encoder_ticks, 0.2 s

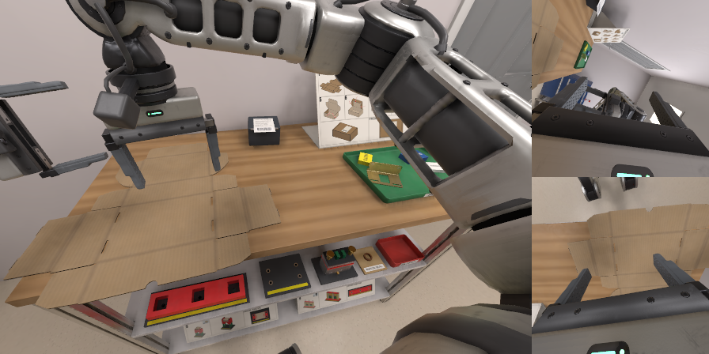R joints 109 13 -86 89 -72 98 -101, 404 7 1038, 0 0 -100, 0 100 0, 110. L joints 66 52 -56 81 -20 60 27, 525 148 1092, 11 -99 5, 26 7 96, 110. Torso joints 351. Base. Head -22 40. Camera 119 -32 1234, 71 -29 -64, -38 -93 0
3286,2192,1067,3065,1234,3162,894,110,2795,2644,1406,2974,1819,2736,2353,110,351,0,0,2048,1795,2504

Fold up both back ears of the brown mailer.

3286,2193,1067,3065,1234,3161,894,110,2870,2609,1329,2936,1670,2818,2338,110,351,0,0,2048,1795,2504
